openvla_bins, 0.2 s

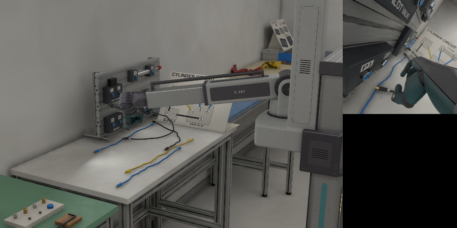R -201 67 2518, -10 88 46, 32 -41 85, 8, tips 17 29 104, 18 68 104, 6 36 85, -9 30 76, -17 31 66. Base. Camera 809, 0 -96 -27

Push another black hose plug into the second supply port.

129 136 125 121 108 132 24 129 129 128 128 127 129 128 128 129 128 128 129 128 128 128 128 128 128
